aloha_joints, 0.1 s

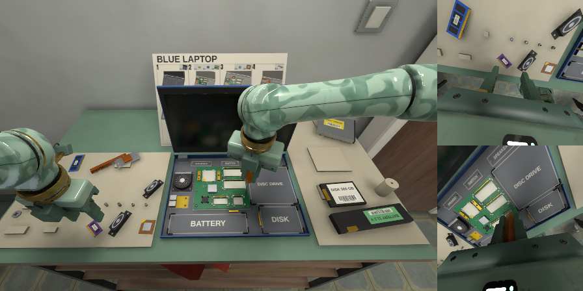R joints 103 27 -104 110 119 -92 133, 422 -83 100, -1 0 -100, -39 -92 0, 16. L joints 105 74 -112 136 108 -93 88, 332 296 82, 0 0 -100, -5 -100 0, 47. Torso joints 322. Base. Head -1 47. Camera 151 -1 508, 68 -1 -73, -1 -100 0
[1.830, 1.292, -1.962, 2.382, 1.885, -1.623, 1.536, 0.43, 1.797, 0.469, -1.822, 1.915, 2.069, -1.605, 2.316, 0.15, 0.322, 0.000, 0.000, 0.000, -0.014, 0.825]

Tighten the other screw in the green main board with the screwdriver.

[1.831, 1.291, -1.961, 2.381, 1.886, -1.623, 1.536, 0.43, 1.810, 0.466, -1.841, 1.911, 2.068, -1.582, 2.424, 0.09, 0.322, 0.000, 0.000, 0.000, -0.016, 0.826]
